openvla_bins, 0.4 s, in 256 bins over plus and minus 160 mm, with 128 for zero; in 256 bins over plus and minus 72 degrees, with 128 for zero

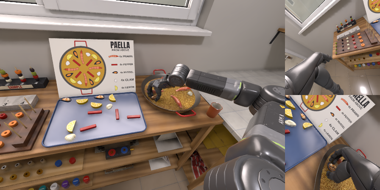R 62 10 677, -9 76 65, -55 -58 60, 32, tips 15 24 124, 24 70 126, 6 70 125, -10 40 65, -22 40 57. L -566 171 87, -9 76 65, 62 55 -56, 96, tips 15 12 123, 21 -106 124, 4 -106 125, -13 -107 122, -28 -104 102. Base. Head -39 34. Camera 481, 10 -76 -65

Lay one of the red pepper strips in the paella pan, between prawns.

127 108 108 128 128 128 83 128 128 128 127 129 128 128 128 128 128 128 128 128 127 128 128 128 128 128 128 128 255 128 128 128 128 128 128 128 128 128 128 128 128 128 128 128 128 128 128 128 128
